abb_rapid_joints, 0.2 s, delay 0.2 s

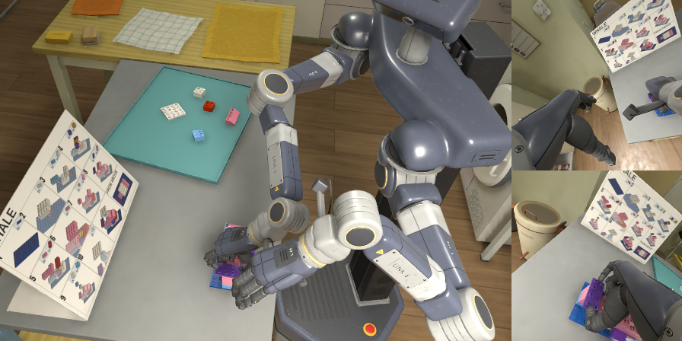R joints -38 92 -112 51 68 -82 115, 448 248 72, 4 9 -99, 95 -31 1, 34, tips 16 13 113, 15 81 114, 6 44 64, -10 43 57, -22 41 52. L joints 89 82 -48 108 85 -97 13, 390 405 281, 0 0 -100, -100 0 0, 96, tips 15 12 123, 21 -106 124, 4 -106 125, -13 -107 122, -28 -104 102. Torso joints 543. Base. Camera 508 794 1034, -13 -66 -74, -99 13 5
T_ROB_R: MoveAbsJ [-38.0,92.1,-111.8,51.0,67.9,-81.9,114.5], vmax, fine, tool0;
T_ROB_R: g_MoveTo 34.4;
T_ROB_R: Set_thumb [15.6,13.0,113.3];
T_ROB_R: Set_index [15.4,80.7,114.3];
T_ROB_R: Set_middle [6.2,44.2,64.4];
T_ROB_R: Set_ring [-10.0,42.5,57.0];
T_ROB_R: Set_little [-22.1,41.4,51.6];
T_ROB_L: MoveAbsJ [88.8,81.6,-47.6,108.0,84.6,-97.2,13.3], vmax, fine, tool0;
T_ROB_L: g_MoveTo 96.0;
T_ROB_L: Set_thumb [15.1,12.0,123.1];
T_ROB_L: Set_index [21.1,-105.7,124.2];
T_ROB_L: Set_middle [4.0,-106.2,125.3];
T_ROB_L: Set_ring [-12.5,-106.9,121.5];
T_ROB_L: Set_little [-28.1,-104.4,102.2];
Set_torso [543.4];
Set_base [0.0,0.0,0.0];

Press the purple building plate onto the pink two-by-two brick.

T_ROB_R: MoveAbsJ [-37.6,93.0,-111.1,51.6,68.2,-83.0,114.0], vmax, fine, tool0;
T_ROB_R: g_MoveTo 54.2;
T_ROB_R: Set_thumb [16.8,-0.8,124.5];
T_ROB_R: Set_index [15.1,95.6,125.7];
T_ROB_R: Set_middle [6.2,43.9,74.0];
T_ROB_R: Set_ring [-10.0,39.9,63.0];
T_ROB_R: Set_little [-21.4,39.5,59.9];
T_ROB_L: MoveAbsJ [88.9,81.7,-47.5,108.1,84.6,-97.2,13.3], vmax, fine, tool0;
